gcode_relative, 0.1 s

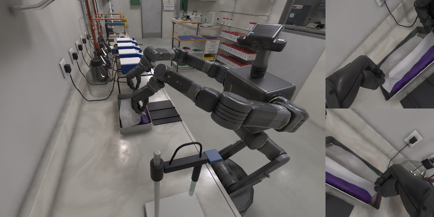R 612 -282 107, 4 0 -100, 100 0 4, 0, tips 16 36 125, 22 49 125, 5 47 125, -13 47 122, -28 49 109. L 610 -66 105, 5 -1 -100, -98 18 -6, 0, tips 14 -35 125, 22 -48 125, 4 -48 125, -12 -47 121, -27 -49 109. Base. Camera 675 561 547, -23 -79 -57, -96 26 2

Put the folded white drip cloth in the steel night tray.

T1 G91 G1 X3.3 Y-0.3 Z-2.6
T2 G91 G1 X3.5 Y0.1 Z-2.1 A0.0 B0.2 C0.0 S0.0
